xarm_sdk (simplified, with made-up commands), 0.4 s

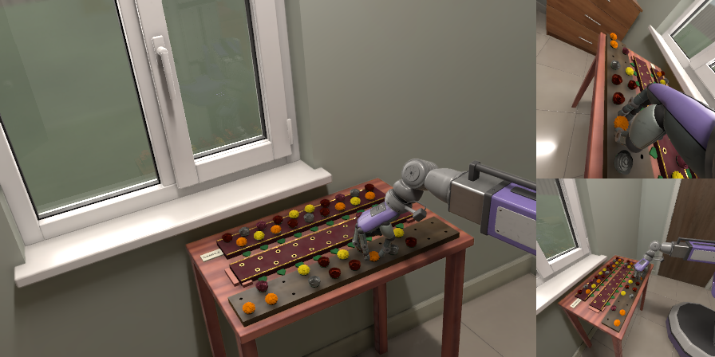R 554 352 40, 0 0 -100, 28 96 0, 21, tips 15 29 121, 24 64 123, 6 65 123, -8 30 73, -17 31 65. Camera -427 711 804, 88 -11 -46, -19 -97 -12
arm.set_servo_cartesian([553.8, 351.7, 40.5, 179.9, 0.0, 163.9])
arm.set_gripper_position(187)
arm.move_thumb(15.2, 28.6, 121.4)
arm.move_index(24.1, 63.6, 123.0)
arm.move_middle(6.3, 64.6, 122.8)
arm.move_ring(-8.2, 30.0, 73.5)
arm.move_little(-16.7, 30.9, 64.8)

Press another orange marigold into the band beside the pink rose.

arm.set_servo_cartesian([580.7, 347.4, 72.3, 179.9, 0.0, 163.9])
arm.set_gripper_position(50)
arm.move_thumb(16.2, 39.6, 118.4)
arm.move_index(23.2, 56.6, 122.0)
arm.move_middle(6.3, 57.6, 120.8)
arm.move_ring(-8.1, 28.7, 68.5)
arm.move_little(-15.4, 29.5, 59.6)
